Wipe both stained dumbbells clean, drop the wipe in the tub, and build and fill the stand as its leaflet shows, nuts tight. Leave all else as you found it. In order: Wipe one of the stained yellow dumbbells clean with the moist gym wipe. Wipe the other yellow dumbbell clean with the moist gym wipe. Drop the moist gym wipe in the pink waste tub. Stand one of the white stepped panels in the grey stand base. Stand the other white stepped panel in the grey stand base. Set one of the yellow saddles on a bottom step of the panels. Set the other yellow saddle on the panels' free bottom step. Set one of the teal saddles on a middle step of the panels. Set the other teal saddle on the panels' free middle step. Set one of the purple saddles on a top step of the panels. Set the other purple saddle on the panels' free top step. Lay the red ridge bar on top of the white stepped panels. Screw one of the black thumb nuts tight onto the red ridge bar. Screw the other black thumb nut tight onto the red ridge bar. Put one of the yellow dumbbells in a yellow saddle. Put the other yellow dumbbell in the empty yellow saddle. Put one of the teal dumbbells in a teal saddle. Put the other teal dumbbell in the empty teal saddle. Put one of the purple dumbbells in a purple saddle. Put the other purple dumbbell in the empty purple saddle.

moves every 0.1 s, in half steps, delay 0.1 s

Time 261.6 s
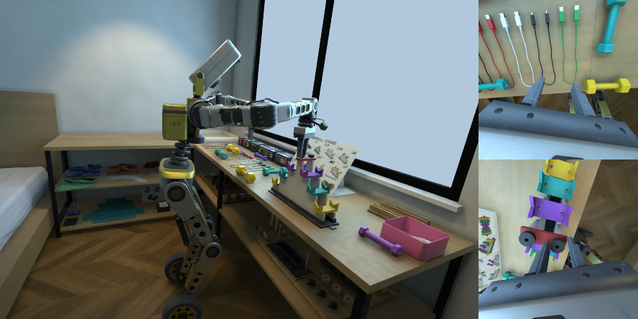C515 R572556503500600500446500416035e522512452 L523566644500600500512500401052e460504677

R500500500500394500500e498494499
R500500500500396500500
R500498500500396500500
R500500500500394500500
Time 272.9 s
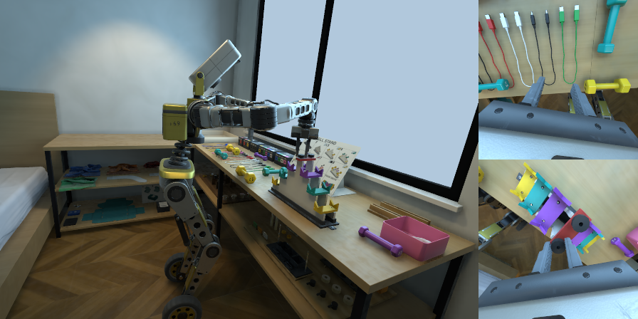C515 R572557503501600500595499469026e522513452 L523566644500600500512500401052e460504677

R501500498499606502500e498492499
R499500498500606500500
R498500499500606500500
R498500499500606500500
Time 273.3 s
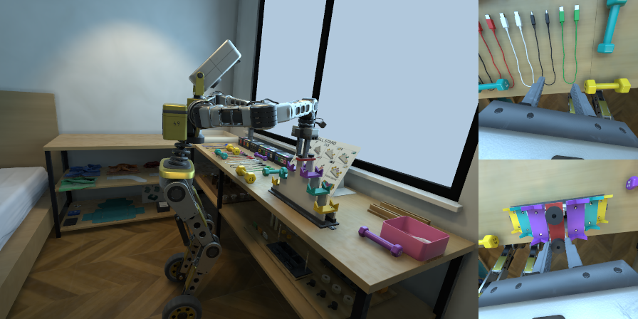C515 R572557503501600500543500410026e522512452 L523566644500600500512500401052e460504677

R500500500499606502500
R500500500499606502500
R498500499500582500500
R498500501500538500500
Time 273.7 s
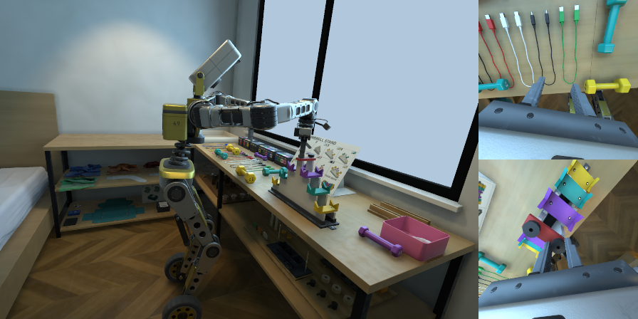C515 R573557503500600500467500406026e522512452 L523566644500600500512500401052e460504677

R498500501500510500500
hold
hold
R499500502500524500500
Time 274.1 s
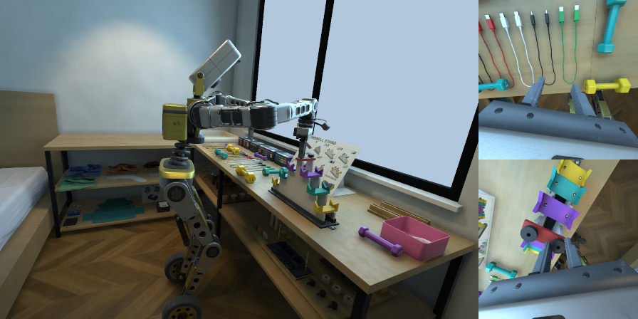C515 R573557502500600500457500410026e522512452 L523566644500600500512500401052e460504677

R499500502500552500500e501494502
R499500502500562500500
R499500502500560500500
R499500502500550500500
